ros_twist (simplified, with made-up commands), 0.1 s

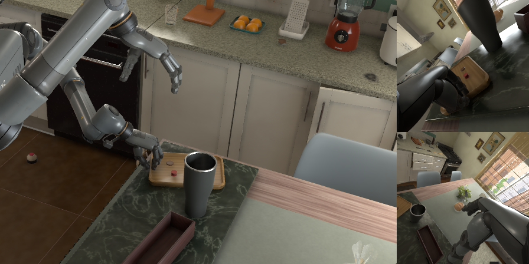R 532 -221 1518, 0 0 -100, 100 0 0, 96, tips 17 -13 122, 29 106 124, 6 107 125, -18 107 121. L 516 153 986, 25 1 -97, -97 -4 -25, 4, tips 17 -34 123, 24 -54 125, 6 -55 124, -13 -54 121. Camera 640 -1405 2175, 1 83 -55, 99 5 9

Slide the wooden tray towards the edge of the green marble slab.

right_twist: {linear: {x: 0.000, y: 0.000, z: 0.000}, angular: {x: 0.00, y: 0.00, z: 0.00}}
right_gripper: {position: 0.096}
right_thumb: {thumb_x: 0.000, thumb_y: 0.000, thumb_z: 0.000}
right_index: {index_x: 0.000, index_y: 0.000, index_z: 0.000}
right_middle: {middle_x: 0.000, middle_y: 0.000, middle_z: 0.000}
right_ring: {ring_x: 0.000, ring_y: 0.000, ring_z: 0.000}
left_twist: {linear: {x: -0.135, y: -0.030, z: -0.005}, angular: {x: 0.01, y: 0.03, z: 0.20}}
left_gripper: {position: 0.000}
left_thumb: {thumb_x: 0.000, thumb_y: 0.000, thumb_z: 0.000}
left_index: {index_x: 0.000, index_y: 0.000, index_z: 0.000}
left_middle: {middle_x: 0.000, middle_y: 0.000, middle_z: 0.000}
left_ring: {ring_x: 0.000, ring_y: 0.000, ring_z: 0.000}
